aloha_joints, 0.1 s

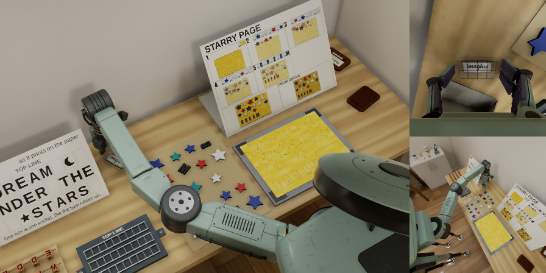R joints -52 98 85 47 88 99 65, 826 317 872, 0 0 -100, -88 -48 0, 92. Torso joints 586. Base. Camera -101 448 2147, 54 -25 -80, -48 -88 -5
[-0.903, 1.711, 1.477, 0.824, 1.531, 1.734, 1.141, 0.77, 0.586, 0.000, 0.000, 0.000]

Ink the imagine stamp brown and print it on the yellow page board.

[-0.903, 1.711, 1.477, 0.825, 1.531, 1.735, 1.140, 0.55, 0.586, 0.000, 0.000, 0.000]
